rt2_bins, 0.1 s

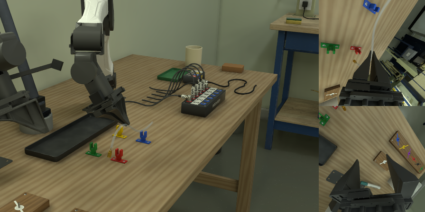R 251 -269 153, 41 5 -91, 75 -59 30, 75. L 331 -26 97, 52 8 -85, 82 23 52, 5. Camera 871 -985 536, -40 85 -34, 90 43 3

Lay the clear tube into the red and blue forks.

0 128 128 128 128 128 128 0 128 129 127 130 128 128 245
